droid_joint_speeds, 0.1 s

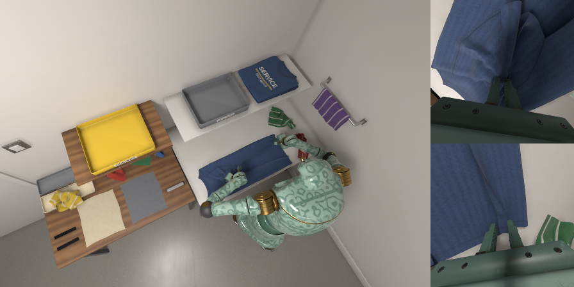R joints 40 34 -50 109 58 -99 -16, 510 -169 762, 41 7 -91, 90 14 42, 23. L joints 40 70 -69 140 67 -105 53, 325 307 775, 22 18 -96, -75 -60 -28, 12. Torso joints 268. Base. Camera 29 630 2344, 35 -19 -92, -32 -94 7

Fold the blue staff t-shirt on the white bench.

[0.20, -0.13, -0.03, -0.22, 0.52, -0.47, 0.13, 0.69, 0.05, 0.01, 0.04, -0.07, 0.25, 0.09, -0.16, 0.69, 0.000, 0.000, 0.000, 0.00]
